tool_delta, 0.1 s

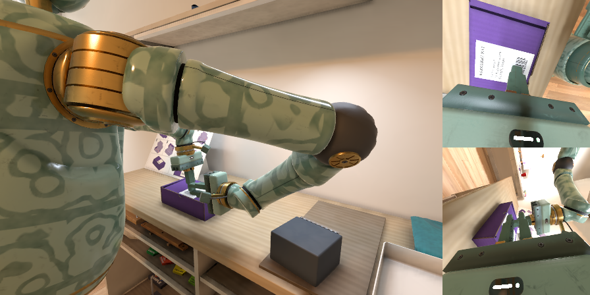R -86 271 662, -75 14 65, -10 -99 9, 12. L -109 311 772, 13 99 -11, -63 0 -78, 0. Base. Camera 394, 0 21 98, 100 1 0

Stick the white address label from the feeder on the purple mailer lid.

R500500500500500500501 L499503509500500500501 B500500500
